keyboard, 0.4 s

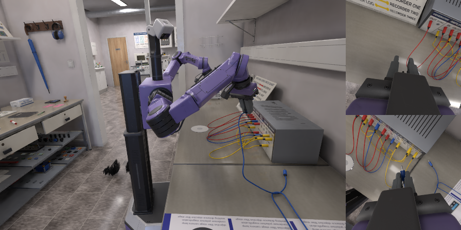R 298 243 763, 33 91 26, 62 0 -78, 11. L 277 263 1271, 43 90 1, 2 1 -100, 26. Base. Camera 486, -2 31 95, 100 6 0

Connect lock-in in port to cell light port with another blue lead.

R> d40 f33 w58 e24 x11
